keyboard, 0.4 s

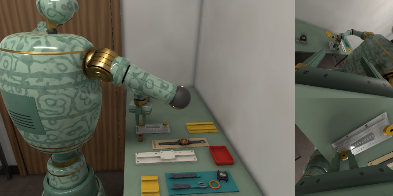R -37 655 1049, 0 100 0, 97 0 -24, 23. L -444 279 1283, 80 30 -51, -39 -39 -84, 110. Base. Camera 1499, 0 43 90, 100 0 0

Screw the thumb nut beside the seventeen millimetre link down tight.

R> e45 x7
